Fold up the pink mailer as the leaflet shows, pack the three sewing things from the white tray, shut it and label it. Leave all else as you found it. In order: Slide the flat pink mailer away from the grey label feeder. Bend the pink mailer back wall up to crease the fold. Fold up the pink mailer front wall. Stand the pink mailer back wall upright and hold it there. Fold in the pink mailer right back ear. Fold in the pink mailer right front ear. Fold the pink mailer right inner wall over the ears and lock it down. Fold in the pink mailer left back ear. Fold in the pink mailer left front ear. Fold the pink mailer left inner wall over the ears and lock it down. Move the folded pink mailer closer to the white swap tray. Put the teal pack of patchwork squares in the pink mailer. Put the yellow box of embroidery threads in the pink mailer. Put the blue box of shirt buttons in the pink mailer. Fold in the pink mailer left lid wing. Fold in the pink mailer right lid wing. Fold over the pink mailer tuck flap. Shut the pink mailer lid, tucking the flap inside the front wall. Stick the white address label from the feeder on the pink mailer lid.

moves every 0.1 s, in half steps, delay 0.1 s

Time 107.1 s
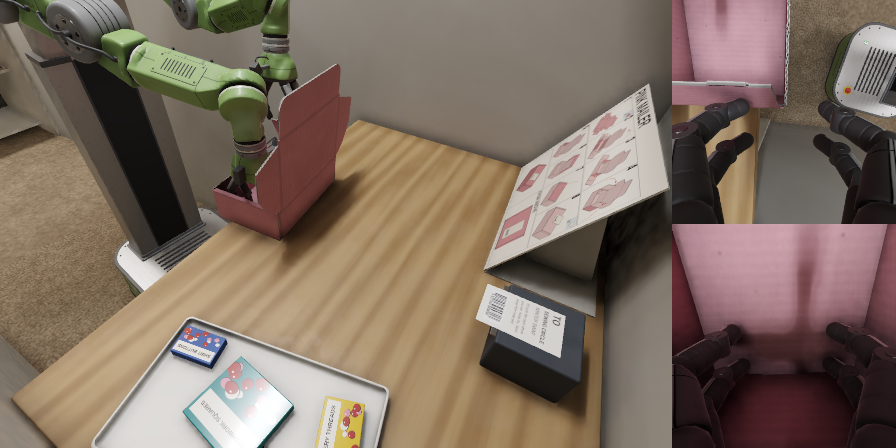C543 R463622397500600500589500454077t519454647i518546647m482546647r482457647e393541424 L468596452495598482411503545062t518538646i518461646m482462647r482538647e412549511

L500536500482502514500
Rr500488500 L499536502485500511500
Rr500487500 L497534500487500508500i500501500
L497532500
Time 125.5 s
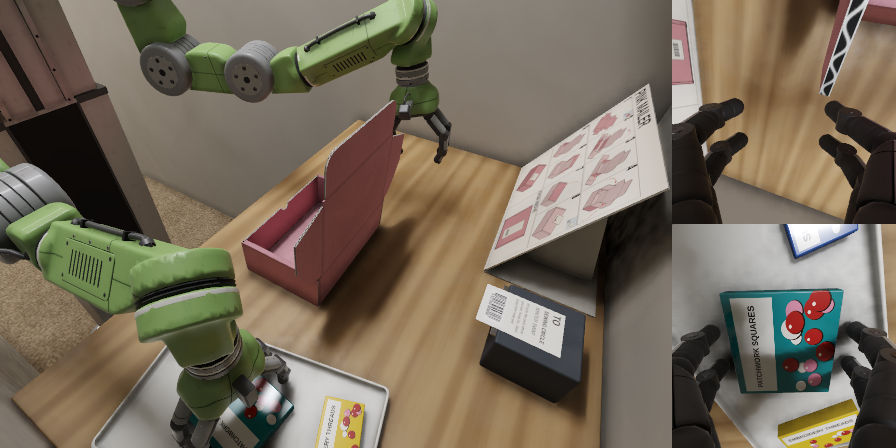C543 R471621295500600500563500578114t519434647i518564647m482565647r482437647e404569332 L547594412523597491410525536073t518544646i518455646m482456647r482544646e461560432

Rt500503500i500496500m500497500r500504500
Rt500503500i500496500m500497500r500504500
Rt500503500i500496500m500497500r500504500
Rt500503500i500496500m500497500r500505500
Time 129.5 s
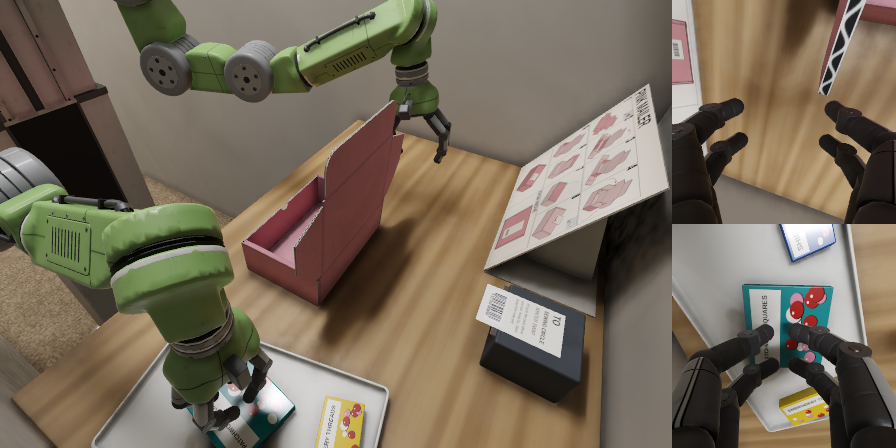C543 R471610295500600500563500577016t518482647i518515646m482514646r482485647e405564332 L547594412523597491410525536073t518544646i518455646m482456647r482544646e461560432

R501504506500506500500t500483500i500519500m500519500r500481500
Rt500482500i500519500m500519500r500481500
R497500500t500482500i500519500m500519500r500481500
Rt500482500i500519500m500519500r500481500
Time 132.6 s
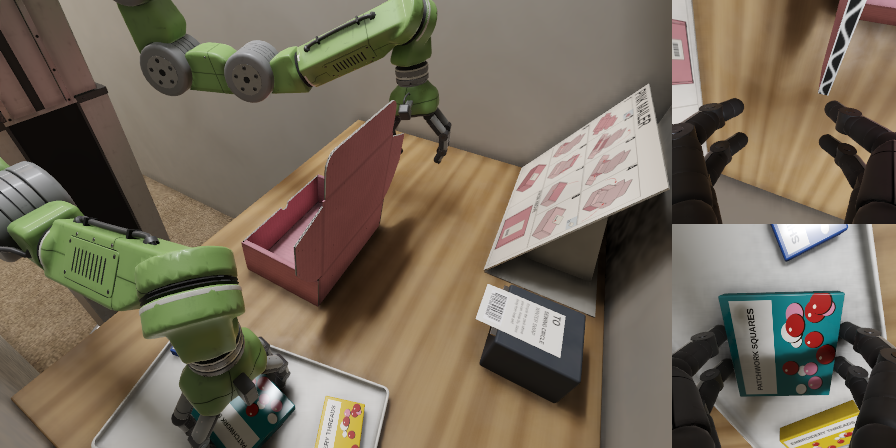C543 R471622296500600500567500575098t518443647i518557647m482557647r482442647e404569333 L547594412523597491410525536073t518544646i518456646m482456647r482544646e461560432

Rt500511500i500479500m500478500r500520500
Ri500481500m500480500
Rm500482500
Rt500511501i500483500
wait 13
R499486502
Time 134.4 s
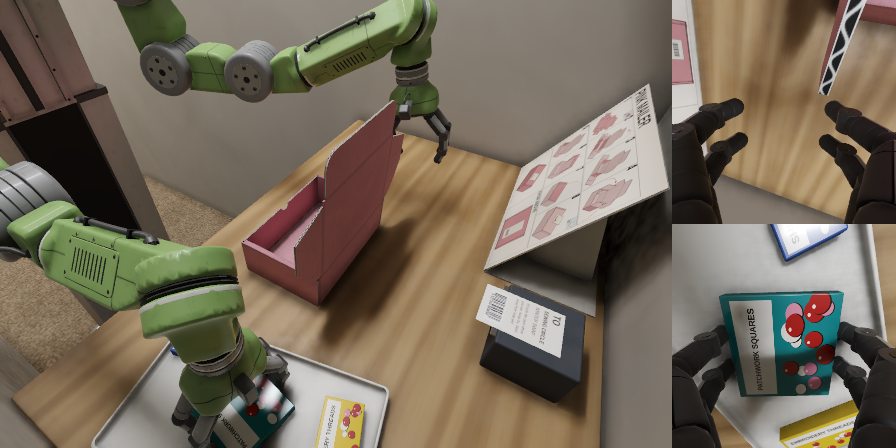C543 R471622296500600500567500575093t518444647i518554647m482554647r482444647e404569333 L547594412523597491410525536073t518544646i518456646m482456647r482544646e461560432

R499466502
R497450500
R497446500
R497456500
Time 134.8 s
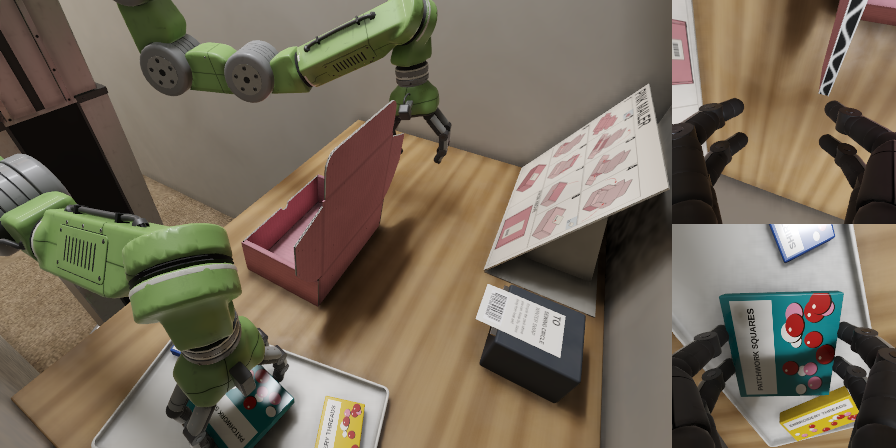C543 R471615296500600500567500575093t518444647i518554647m482554647r482444647e404566333 L547594412523597491410525536073t518544646i518456646m482456647r482544646e461560432

R498476499
hold
hold
hold
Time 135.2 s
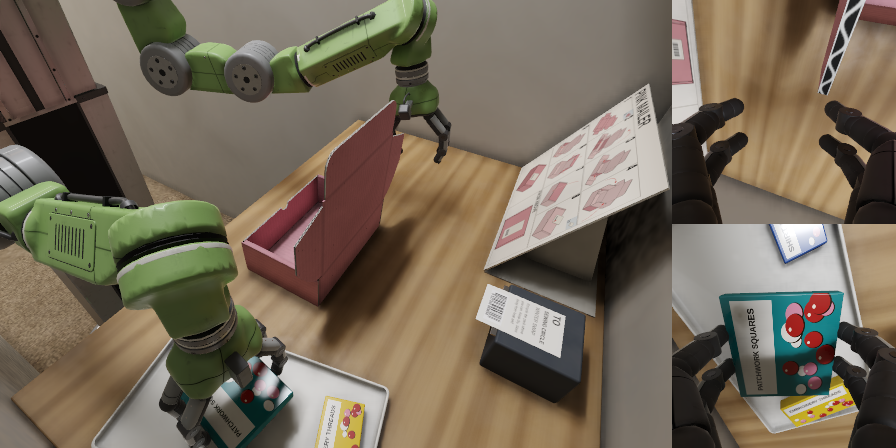C543 R471610296500600500567500575093t518444647i518554647m482554647r482444647e405563332 L547594412523597491410525536073t518544646i518456646m482456647r482544646e461560432

R489488522500498500500
R482476546
R474464567500496500500
R470458582500494500500
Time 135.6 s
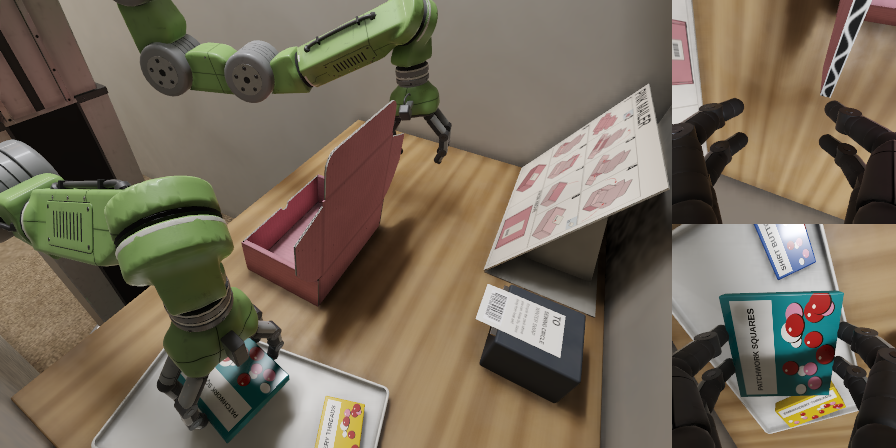C543 R469607302500600500566500575093t518444647i518554647m482554647r482444647e403563335 L547594412523597491410524536073t518544646i518455646m482456647r482544646e461560432

R475458593500492500500
R484464597502494501500
R506474598502494501500
R527486599502494501500e515488531
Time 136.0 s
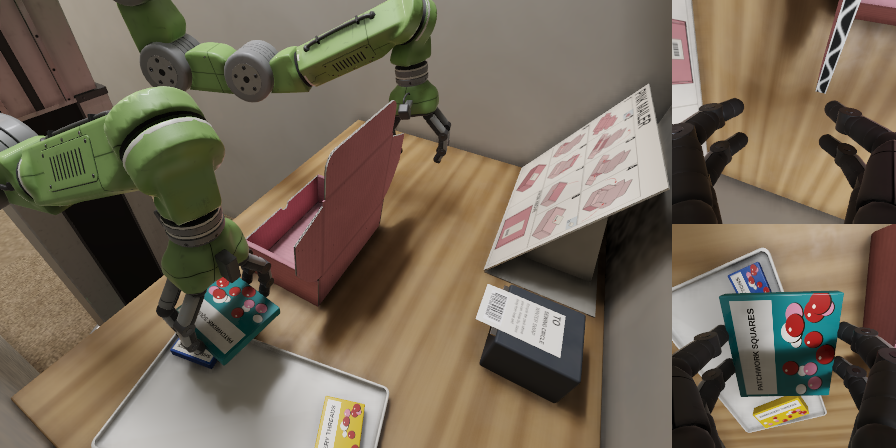C543 R465599322501600499562500578093t518444647i518554647m482554647r482444647e395559344 L547594413523597491410525536073t518544646i518455646m482456647r482544646e461560431

R544496596502494501500e532494528
R551502593502492501500e541494525
R553502590502492501500e546494526 Le503498500
R552502589501494498500
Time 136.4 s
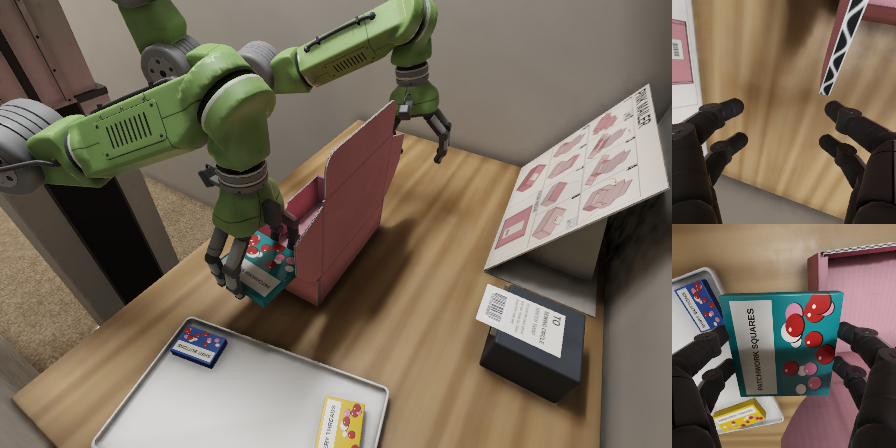C543 R475599342499600499558501582093t518444647i518554647m482554647r482444647e400557350 L547594412523597491410525536073t518544646i518455646m482456647r482544646e462560431

R552502589501494498500
R552502589501494498500
R549500582501494498500
R542500572501494498500
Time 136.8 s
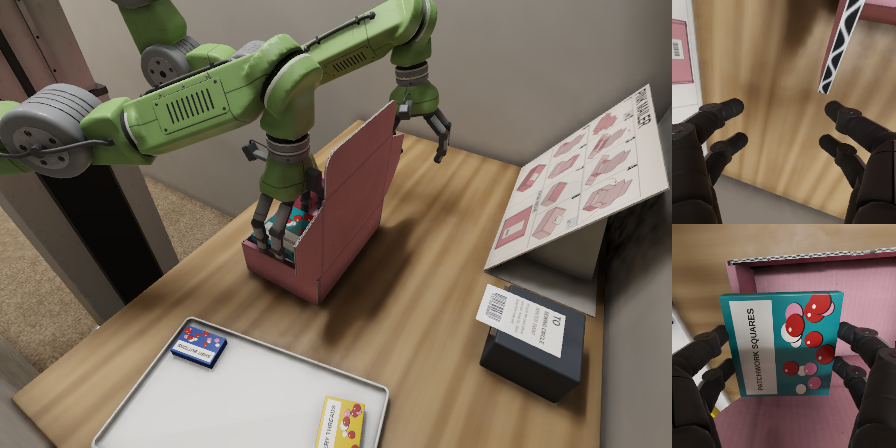C543 R488600363499600499554501584093t518444647i518554647m482554647r482444647e413554359 L547594413523597491410525536073t518544646i518455646m482456647r482544646e461560431

R532500555
R524500539500498497500
R510500520
R501500506501498498500
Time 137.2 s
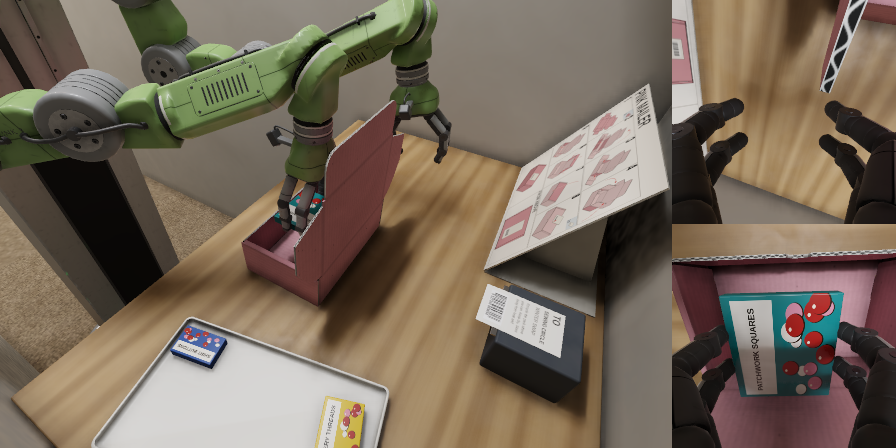C543 R494600372499600499552501585093t518444647i518554647m482554647r482444647e418552363 L547594413523597491410525536073t518544646i518456646m482456647r482544646e461560431

hold
R497498498501500498500
hold
hold
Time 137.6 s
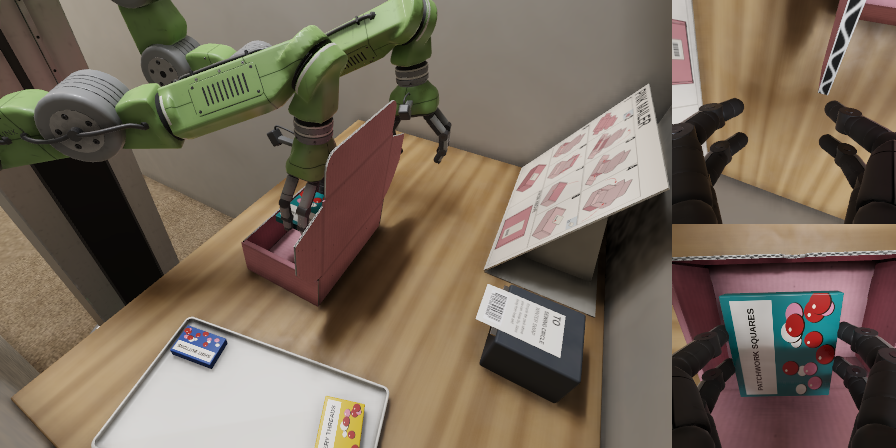C543 R494600372500600500552500586093t518444647i518554647m482554647r482444647e419552363 L547594413523597491410525536073t518544646i518456646m482456647r482544646e461560431

hold
hold
hold
R497498498
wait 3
R497512500
R497530500
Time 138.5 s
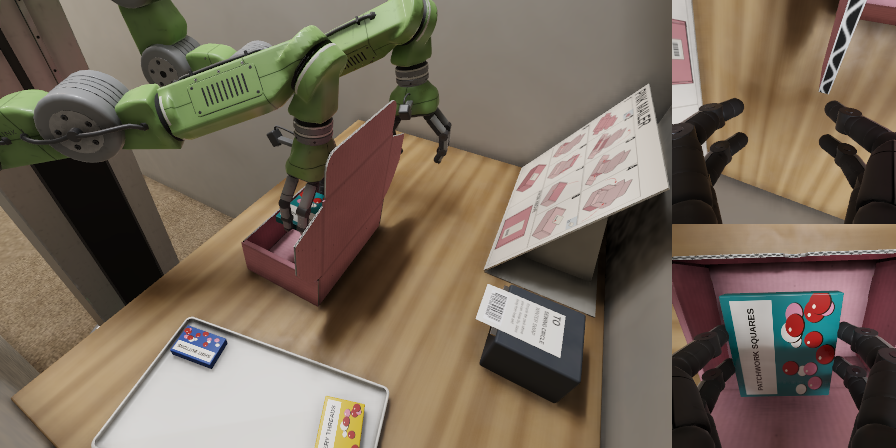C543 R494600372500600500552500586093t518444647i518554647m482554647r482444647e418552363 L547594413523597491410525536073t518544646i518455646m482456647r482544646e461560431

R497550500
R499562502
R497568500
R497564500
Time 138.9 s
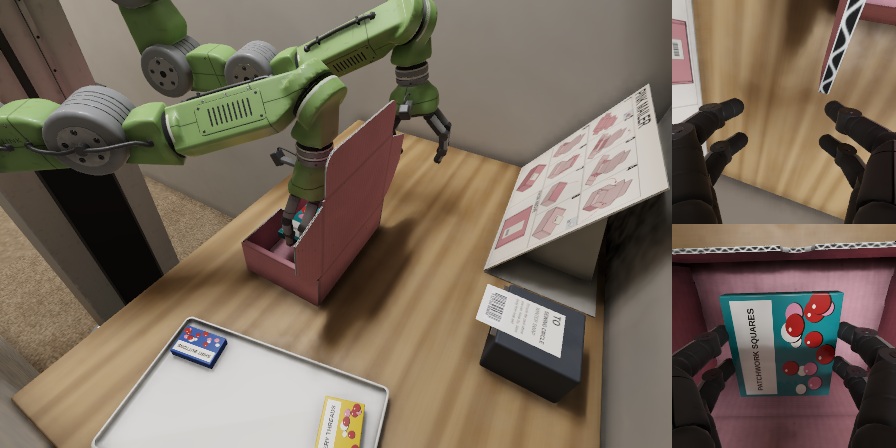C543 R494612372500600500552500586093t518444647i518554647m482554647r482444647e418558363 L547594413523597491410525536073t518544646i518455646m482456647r482544646e461560431

R497550500
R497532500
R497514498
R497504498
